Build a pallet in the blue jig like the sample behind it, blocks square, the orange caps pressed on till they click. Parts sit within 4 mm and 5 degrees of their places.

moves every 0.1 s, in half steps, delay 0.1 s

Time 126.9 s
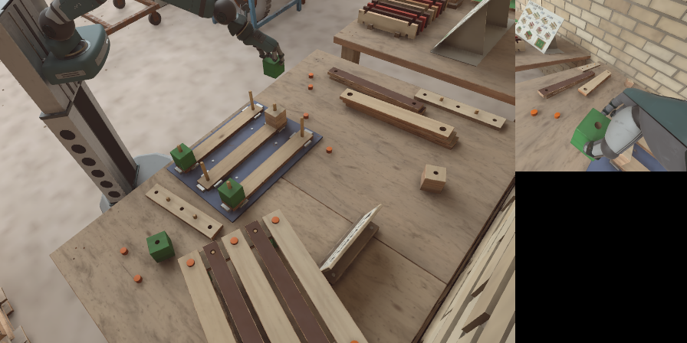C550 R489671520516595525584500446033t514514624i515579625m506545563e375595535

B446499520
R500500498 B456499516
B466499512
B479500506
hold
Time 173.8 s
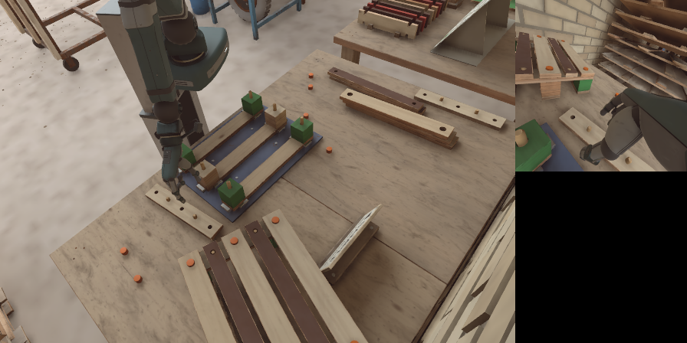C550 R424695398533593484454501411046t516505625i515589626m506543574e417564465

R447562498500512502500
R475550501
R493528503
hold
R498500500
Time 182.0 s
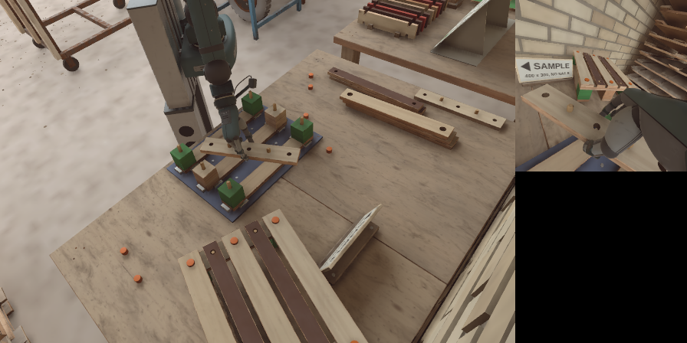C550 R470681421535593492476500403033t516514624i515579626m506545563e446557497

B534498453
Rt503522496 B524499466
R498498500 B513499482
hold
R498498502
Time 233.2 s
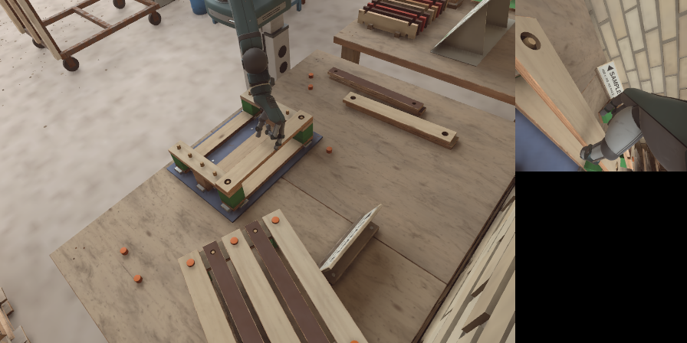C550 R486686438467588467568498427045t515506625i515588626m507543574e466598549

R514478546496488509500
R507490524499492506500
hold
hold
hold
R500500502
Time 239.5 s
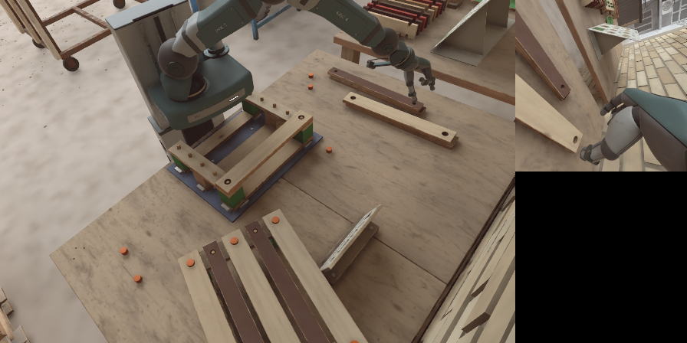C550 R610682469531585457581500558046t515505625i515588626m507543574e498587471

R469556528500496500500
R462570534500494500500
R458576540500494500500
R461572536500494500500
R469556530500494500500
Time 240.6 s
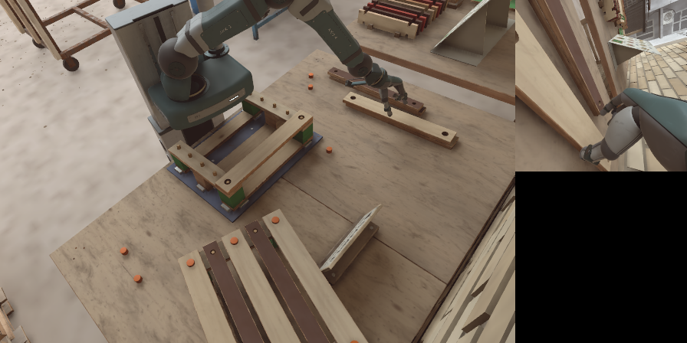C550 R597705481533585459577500563046t515505625i515588626m507543574e501592476

R500512500
R500524500
R500532500
R498532502
R498528502
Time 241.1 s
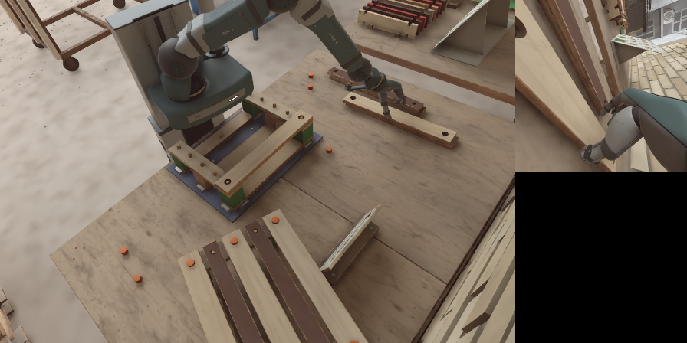C550 R597710481533585459577500563046t515505625i515588626m507543574e503595476

R500520500
hold
R500502500
hold
Rt500511500i500491500
hold
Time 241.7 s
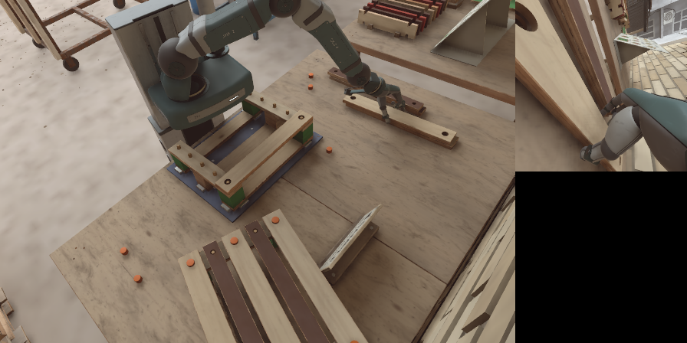C550 R597713481533585460577500563045t515505625i515588626m507543574e504598477

Rt500510500i500491500
Rt500498500i500498500
Rt500505499i501493499m500500499
Rt501514498i502485498m500500497
Rt501521497i502480497
Rm500500497
Rt501523496i501478496m500500497
Rm500500497
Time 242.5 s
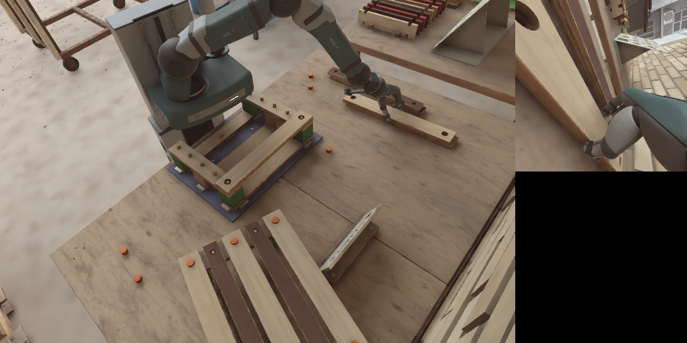C550 R597713481533585460577500563033t515513624i516579626m507543571e504598477

Ri502478496m500500497
Rm500500497
hold
Rm500500497
hold
R500498498
Rm500501498
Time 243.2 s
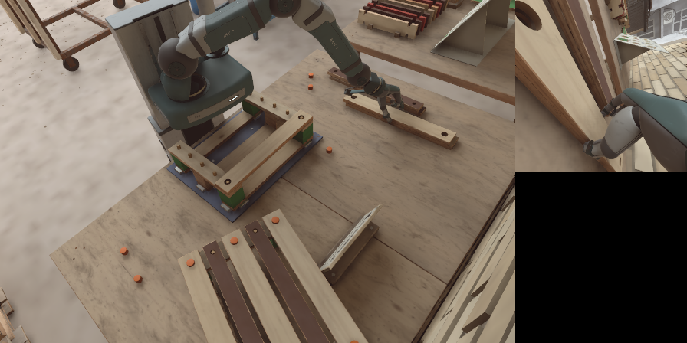C550 R597713481533585460577500563033t515514624i515580625m507544565e504598477

hold
hold
R498484502
R500468502
R510446500
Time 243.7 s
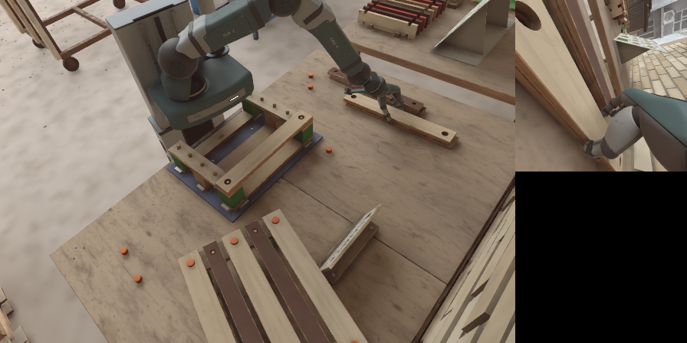C550 R597712481533585460577500563033t515514624i515580625m507544563e504598476

R523432499
R542418497
R554414496
R558414497
R554418496
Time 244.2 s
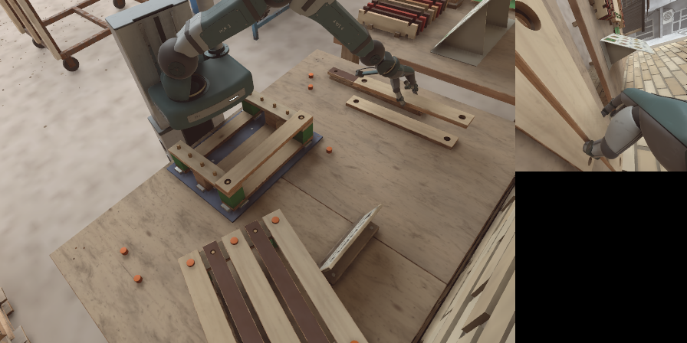C550 R607693480533585459578500563033t515514624i515580625m507544563e501591476

R542434497
R530454496
R515476499
hold
R500498500
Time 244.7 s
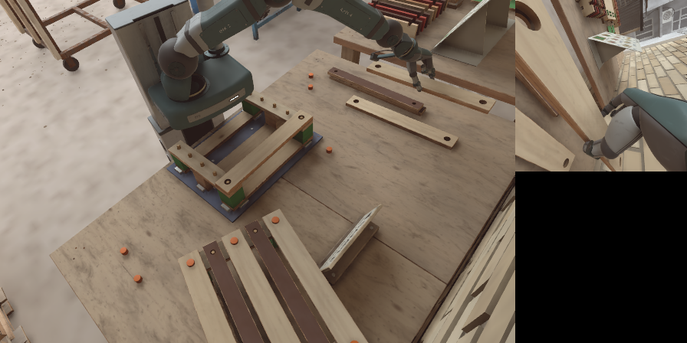C550 R615681480533585459578500563033t515514624i515580625m507544563e500591476

R500498500500500500500
hold
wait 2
B496500494
B490500485
R498498500 B482500473
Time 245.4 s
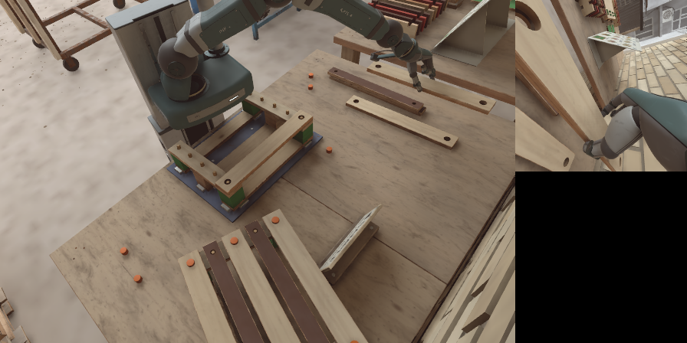C550 R615681479532585459578500562033t515514624i515580625m507544563e500591476

R496496499 B474501464
R498498498t502522496 B467501453
R498498498 B461502445
R498498500 B455502437
B450503430
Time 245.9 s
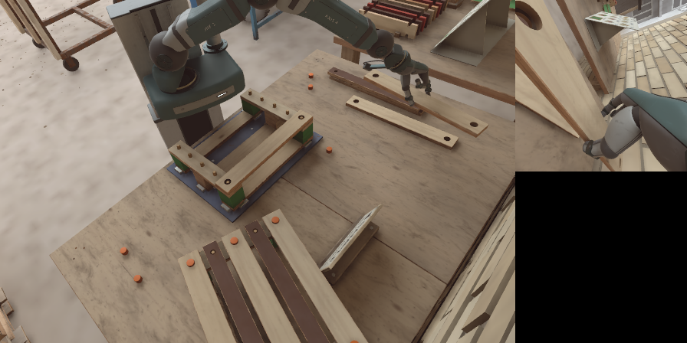C550 R603681460525585454588501548033t516514624i515580625m507544563e491591475

R498496502 B447503424
B445504419
B444504418
R498500498500502500500 B443504417
B445504419
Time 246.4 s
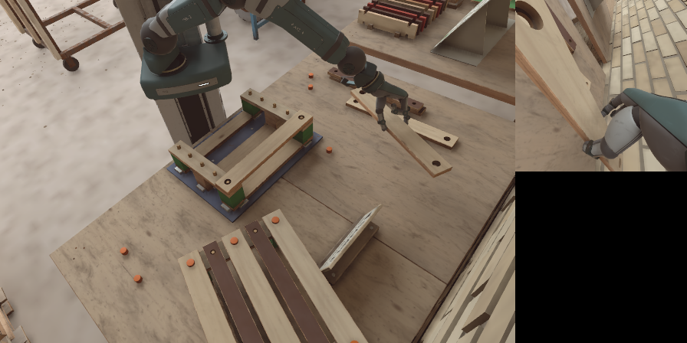C550 R577681434511585449598500522033t516514624i515580625m507544563e474591480

B446504420
R500498500500500500500 B448504424
B452504431
B457503438
B463503448
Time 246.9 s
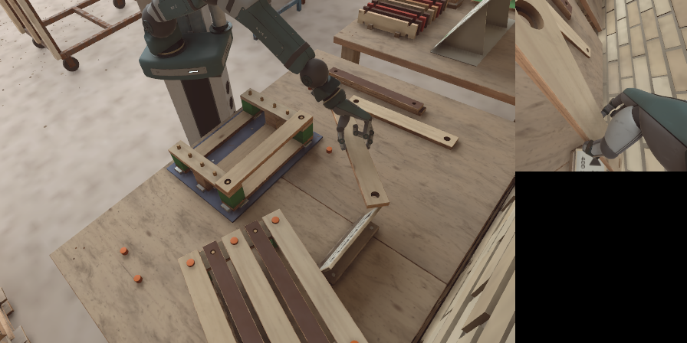C550 R545681416497585448600500494033t516514624i515580625m507544563e459591489

R500500498 B470502458
R502500500 B476502467
B484501478
B492501488
R500498500 B496501494
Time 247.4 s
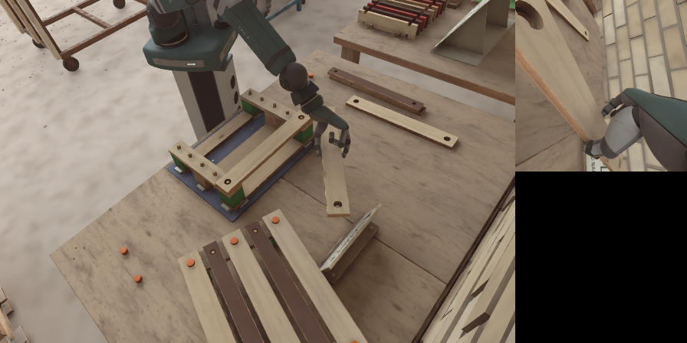C550 R530681412490585448598500482033t516514624i515580625m507544563e452591496

B491501490
B481501481
B470502474
R499496504 B462502471
B454502466
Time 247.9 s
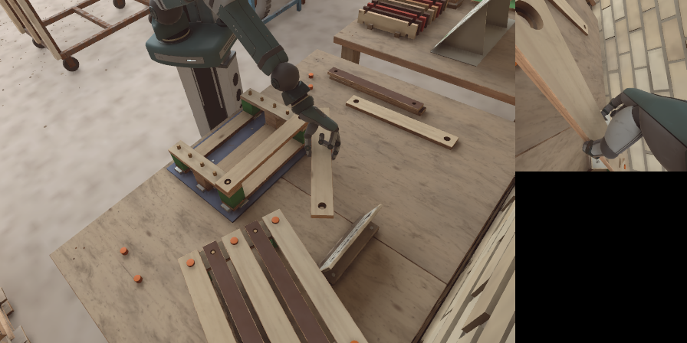C550 R522681412487585449597500475033t516514624i515580625m507544563e450591500

B446502460
B440503453
B435503447
R498498500 B431504443
B428504442
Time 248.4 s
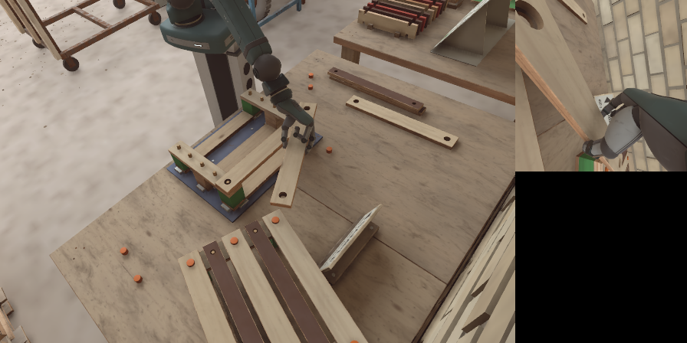C550 R504681422478585453591500458033t516514624i515580625m507544563e449591520

Rt500522496 B428504441
B428504442
B431503442
B434503445
B438503448
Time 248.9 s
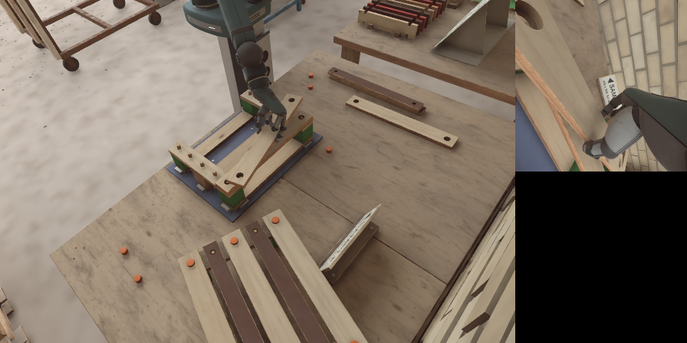C550 R485681438468585458579500439033t516514624i515580625m507544563e452591545

B443502452
B450502459
B457501464
B467501472
R500500500 B476500481
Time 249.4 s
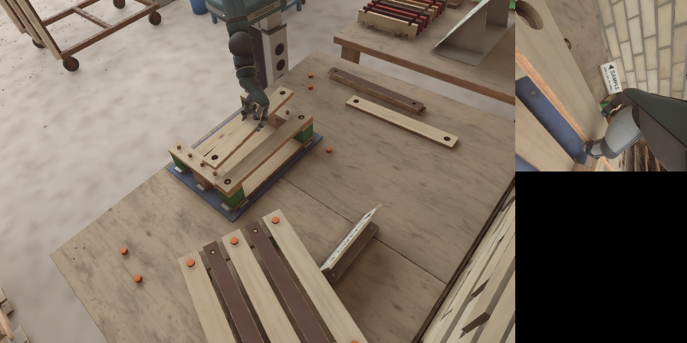C550 R473681451462585464569500427033t516514624i515580625m507544563e458591564

B486500488
R502500498
hold
R498500500500500500500
hold
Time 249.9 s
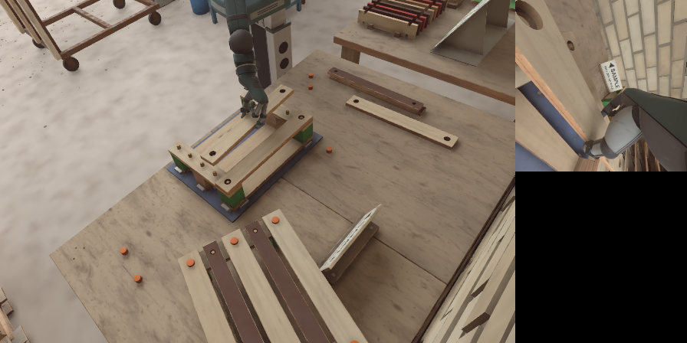C550 R472681454461585465567500426033t516514624i515580625m507544563e461591568

R502496502
hold
hold
hold
hold
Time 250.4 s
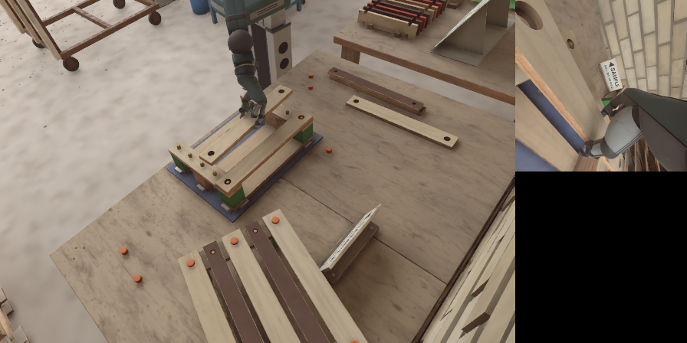C550 R471681454461585465567500425033t516514624i515580625m507544563e461591568

R494502501
R487506501500502500500
R479512503500504500500
R475516503498506498500t499522496
R473516502
R471516502498504500500
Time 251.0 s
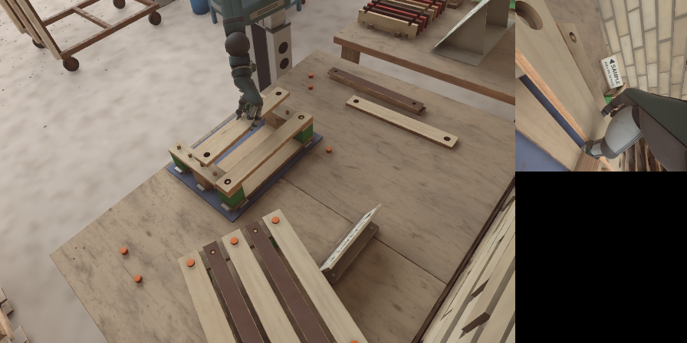C550 R467683454460585466565500424033t516514624i515580625m507544563e459591567

R475514503500504500500
R483508502
R492502500
hold
R500498502
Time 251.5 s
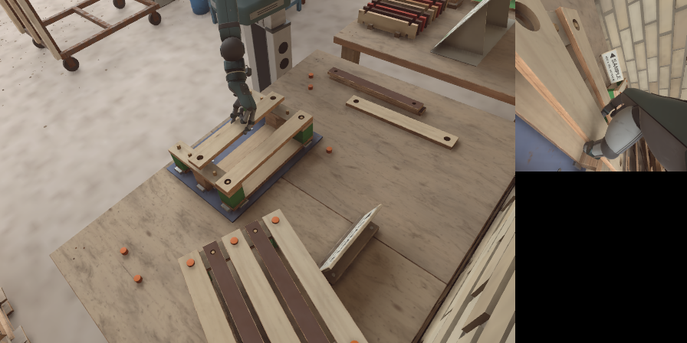C550 R462687454460585467562499422033t515514624i515580625m507544563e457593567

hold
hold
R500498500498502500500
R500500500498502498500
R500504502498502498500
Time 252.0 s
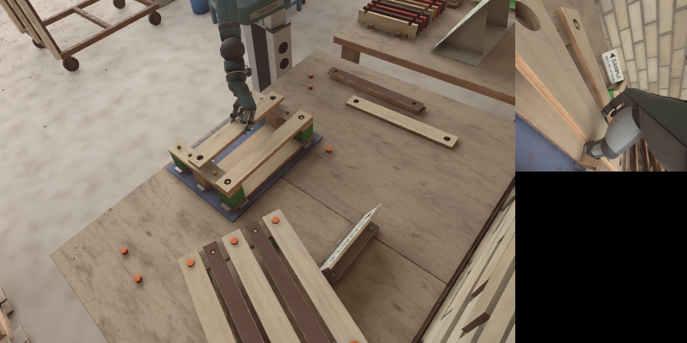C550 R462687454460585467562499422033t515514624i515580625m507544563e457593567

R500508502
R500510502498502498500
R500512500
R500514502
R500512502
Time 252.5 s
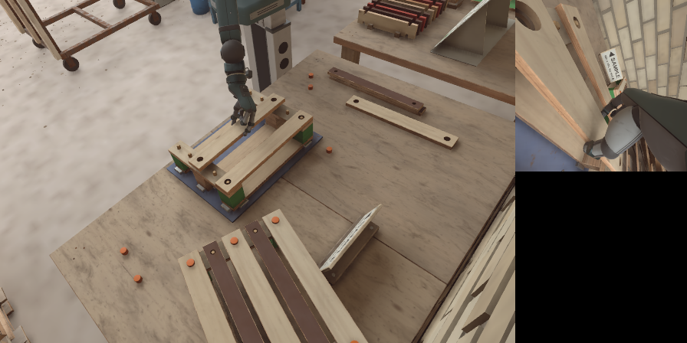C550 R462689454461586466561497421033t515514624i515580625m507544563e457594566

R500508502t502522497
R500506500
hold
hold
hold
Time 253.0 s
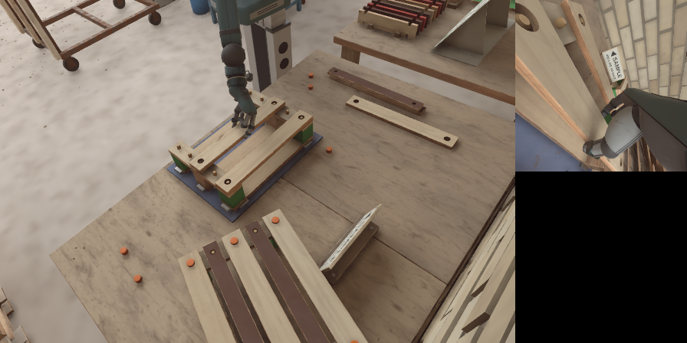C550 R462692454461586466561497421033t515514625i515580625m507544563e457595565

R500502502
R500508502t501517498i501483498
Rt500506500i500494500
Rt500499500i500501500
Rt500497500i500503500
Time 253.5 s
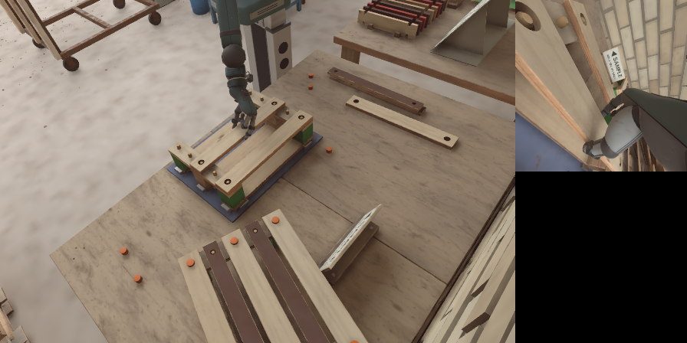C550 R462692455461586466561497421034t515513625i515581626m507544563e457596565

Rt500495500i500505500
R500500500t500494500i500506500m500499505
Rt500496500i500504500m500500506
Ri500501500m500500506
R500498500m500500506
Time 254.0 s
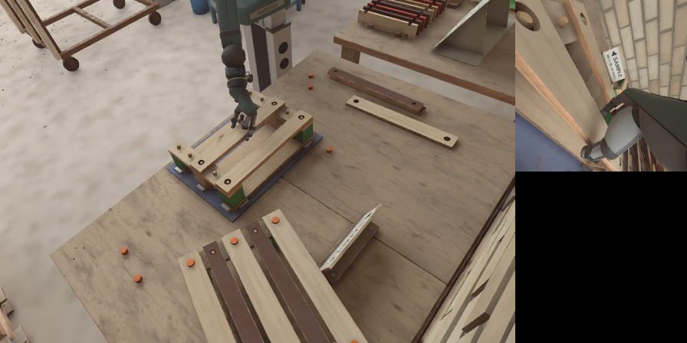C550 R462693454461586466561497421043t515507625i515587626m507544568e457596565

R500484500m500499505
R502468502t500498500i500502500
R518456510499494504500m500500502
R537454518501488506500
R541462519500486508500
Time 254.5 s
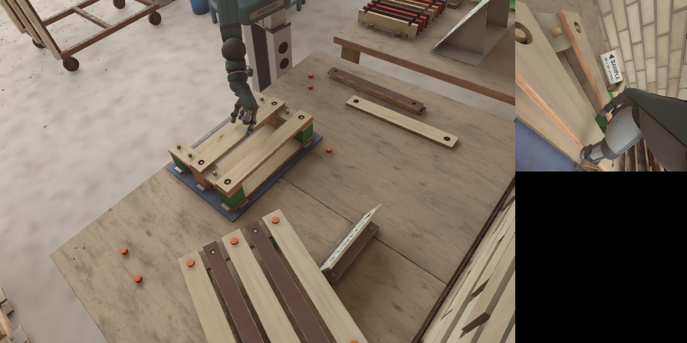C550 R465686456461585465563497423045t515505625i515588626m507543574e458592567

R531476515501490506500
R516490510502494502500
R507496504
R502498500500500500500
hold
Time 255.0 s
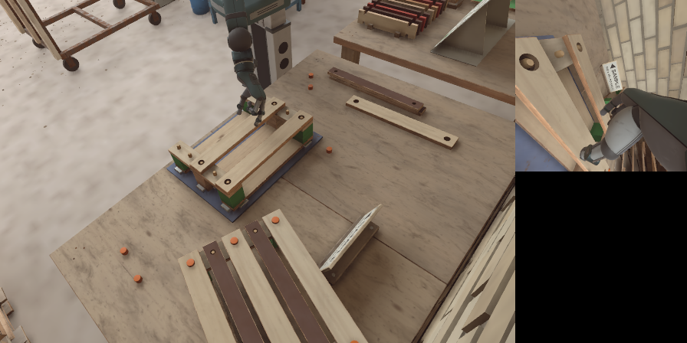C550 R470681458460584463568500427046t515505625i515589626m507543574e460587570

hold
B504500504
B511500511
R498502500 B520500520
B529501528
R500502500 B537501535
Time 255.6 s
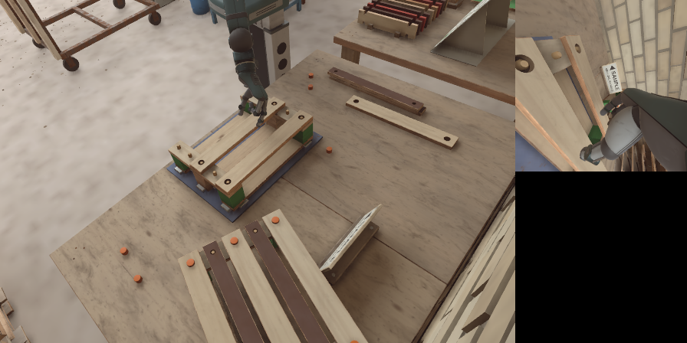C550 R472681456461584462570500428046t515505625i515589626m507543574e459587568

B544502542
R500500498 B550502547
B557503554
B562503557
B566504562
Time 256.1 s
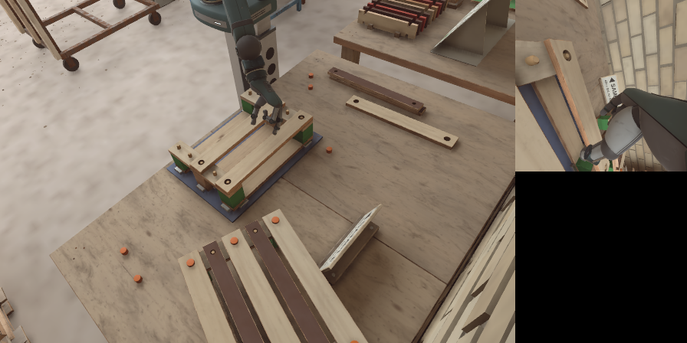C550 R485681445467584456580500440046t515505625i515589626m507543574e455587553

R500500500 B569504565
B573505568
B574505568
B575505569
R502500500 B575505569
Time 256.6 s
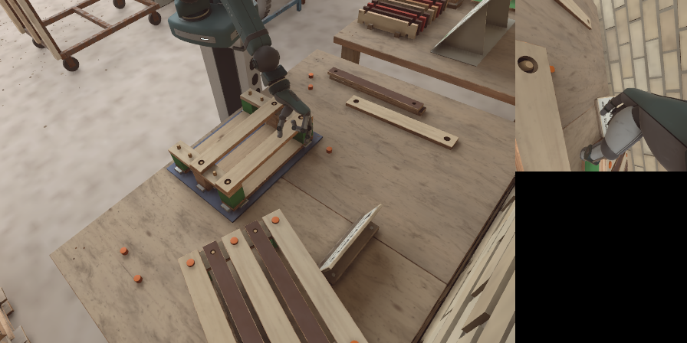C550 R507681431479584450592500461046t515505625i515589626m507543574e452587528

B572505567
B570505565
B567504562
B563504557
B558503553
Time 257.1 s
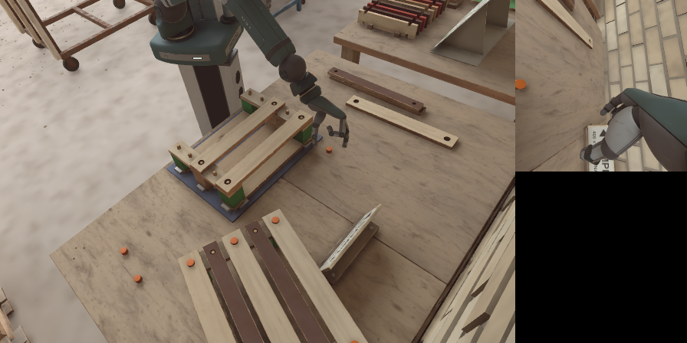C550 R533681422492584446599500485046t515505625i515589626m507543574e456587504

B552503548
B545502541
B537502535
R498498502 B530502527
R498498502 B522501520
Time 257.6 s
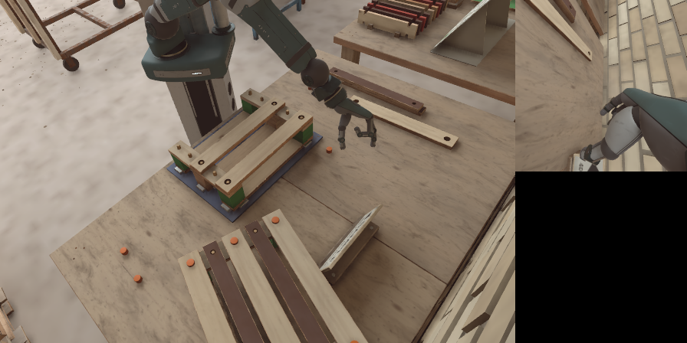C550 R552682420501584445600500501046t515505625i515589626m507543574e462587487

R498498500 B514501510
R498500498 B506501506
B507501512
B515501525
R502500502 B528502541
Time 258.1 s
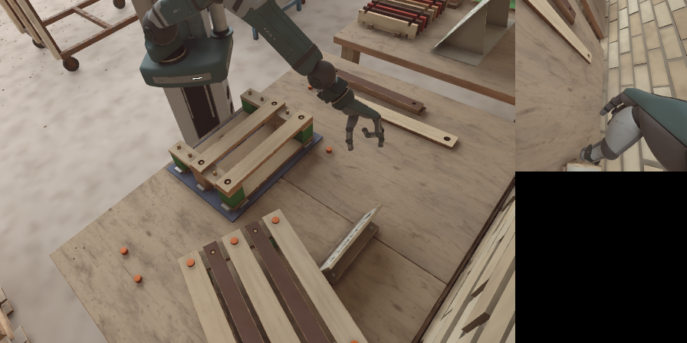C550 R556681419503584445600500506046t515505625i515589626m507543574e464587482

B538503552
B546503559
R500500500 B551503565
R502500500 B553504570
R502500500 B552504573
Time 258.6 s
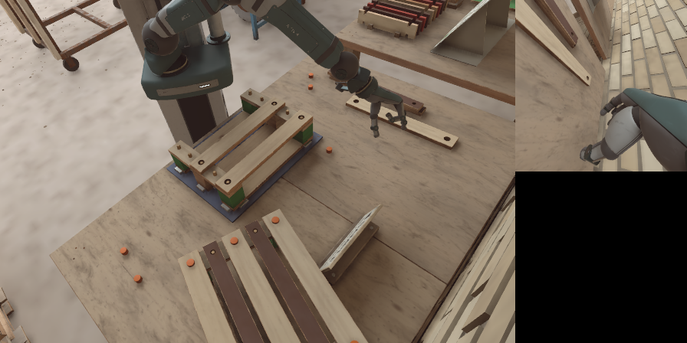C550 R578681433514584447597500526046t515505625i515589626m507543574e475587476

B548503567
B542503557
B535502547
B525501532
R498500500 B513501515
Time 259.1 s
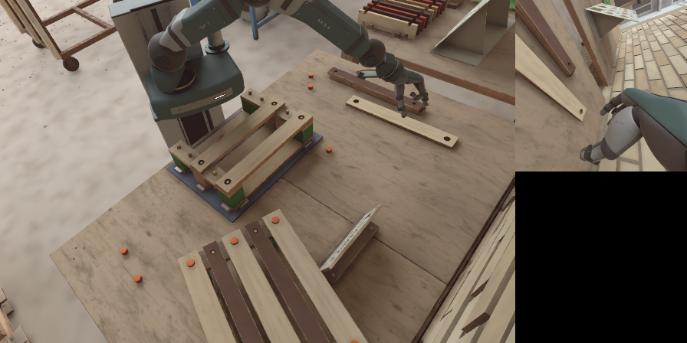C550 R600681454527584452588500548046t515505625i515589626m507543574e489587471

R497498497
hold
hold
hold
hold
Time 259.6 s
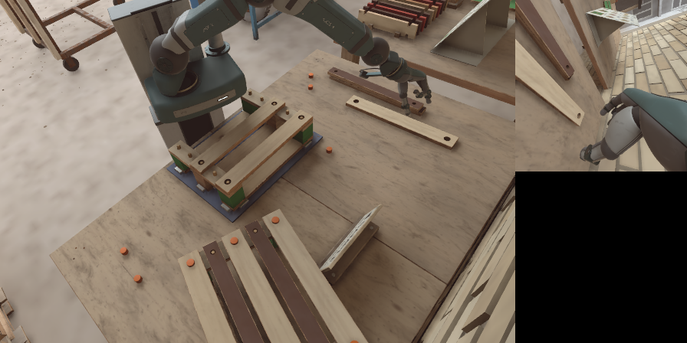C550 R602681455528584453587500550046t515505625i515589626m507543574e491587470

hold
hold
hold
hold
hold
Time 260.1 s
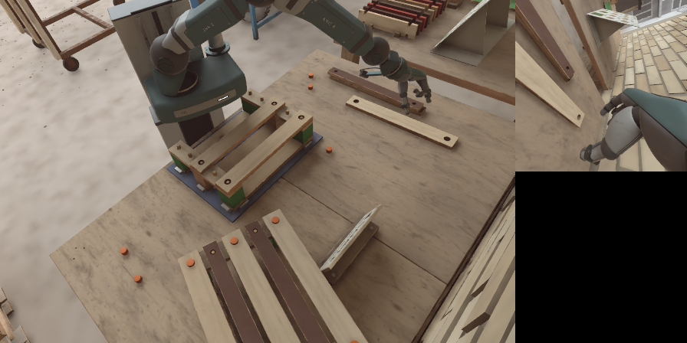C550 R602681455528584453586500550046t515505625i515589626m507543574e491587470

R499512512500498500500 B500500500
R499528524500496500500
R495548540500494500500
R495558552500492500500
R495568560500490500500
R496570563500490500500
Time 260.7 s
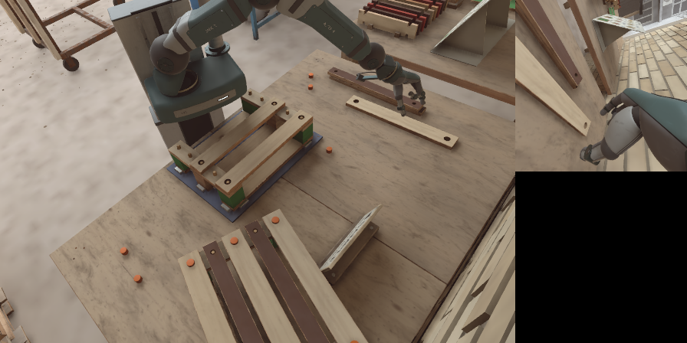C550 R601690463529584454584500554046t515505625i515589626m507543574e493590473

R496568563502492500500
R496562556502492500500
R496548544500494500500
R497532530500494500500
R498516518
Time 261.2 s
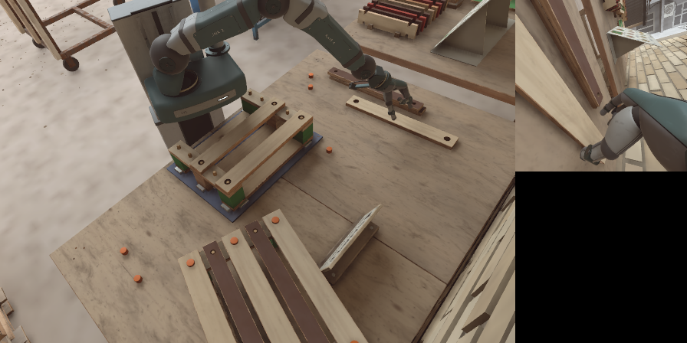C550 R600706477532584456580500560046t515505625i515589626m507543574e497600479

hold
hold
hold
R498512500
R498524500
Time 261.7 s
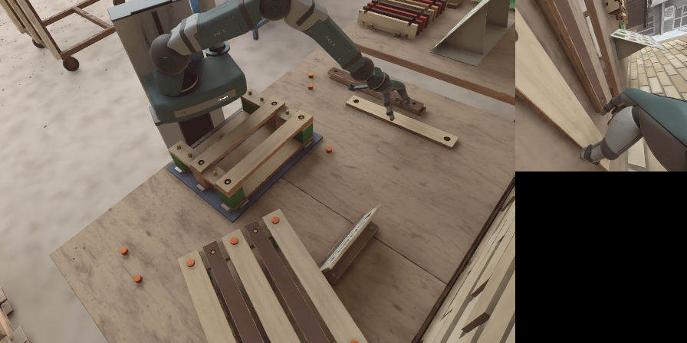C550 R600709479533584457579500561046t515505625i515589626m507543574e498601480

R498532500
R500532500
R500528500
R500518500
R500510500
